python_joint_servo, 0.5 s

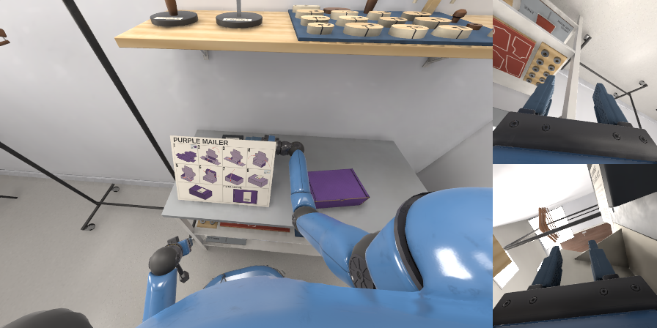R joints 15 25 76 88 -83 -160, 652 -135 993, 38 93 -2, -16 5 -99, 44. L joints -5 -34 135 -6 -78 15, 317 219 791, 40 7 -91, -18 98 0, 62. Torso joints 626. Base. Head -12 52. Camera 104 -15 1545, 61 -13 -78, -20 -98 0
right.servo_j([0.253, 0.431, 1.323, 1.528, -1.444, -2.787])
right.gripper.move(0.044)
left.servo_j([-0.083, -0.589, 2.361, -0.104, -1.365, 0.262])
left.gripper.move(0.062)
torso.move(0.626)
base.move(0.000, 0.000, 0.000)
head.move(-0.202, 0.899)

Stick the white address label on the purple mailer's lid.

right.servo_j([0.253, 0.433, 1.340, 1.526, -1.445, -2.768])
left.servo_j([-0.083, -0.586, 2.381, -0.104, -1.387, 0.260])
torso.move(0.597)
